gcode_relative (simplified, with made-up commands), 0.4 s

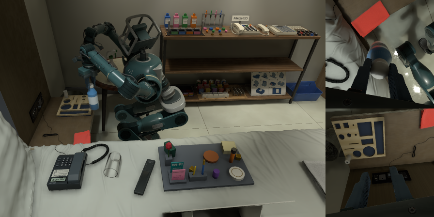R 399 -169 822, 32 0 -95, 0 100 0, 35. L 367 213 855, 6 -8 -100, -77 -64 0, 29. Base. Camera 311 1426 1547, -23 -78 -59, -96 26 4

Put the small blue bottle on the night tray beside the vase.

T2 G91 G1 X0.0 Y0.0 Z0.0 A0.0 B0.0 C0.0 S23.7
M100 (base) 13.1 -0.4 -11.7
